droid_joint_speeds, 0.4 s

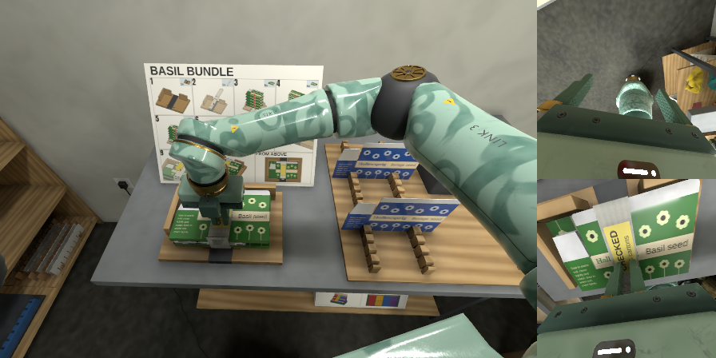R joints 90 10 -101 92 -124 93 72, 429 8 74, 0 0 -100, -28 -96 -1, 13. L joints 66 8 78 95 61 142 70, 309 586 102, -6 -5 -100, 67 -74 0, 110. Torso joints 356. Base. Head -15 50. Camera 133 -20 538, 62 -17 -77, -26 -97 0

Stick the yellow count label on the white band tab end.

[0.05, 0.01, 0.02, -0.11, 0.07, 0.01, -0.15, 0.89, 0.00, 0.00, 0.00, 0.00, 0.00, 0.00, 0.00, 0.00, 0.000, 0.000, 0.000, 0.000, 0.00, 0.00]
